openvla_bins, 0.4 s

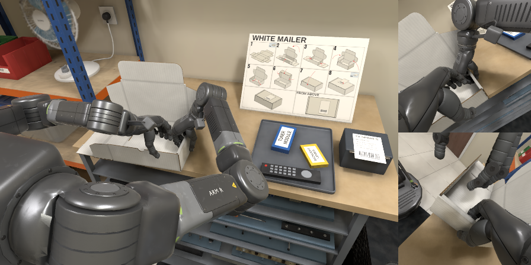R -42 53 899, 14 77 62, -97 -1 24, 7, tips 15 33 125, 19 56 124, 5 55 125, -13 53 122, -27 52 109. L -109 39 780, 26 73 63, -39 68 -62, 60, tips 16 -12 124, 21 -85 126, 4 -88 125, -13 -89 121, -27 -88 109. Base. Camera 1470, -7 -78 -62

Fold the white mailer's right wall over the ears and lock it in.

124 111 111 129 131 133 39 128 124 128 128 133 128 127 134 128 128 133 128 128 133 128 61 97 154 108 132 115 152 127 135 128 128 127 128 128 130 128 128 131 128 128 130 129 128 128 128
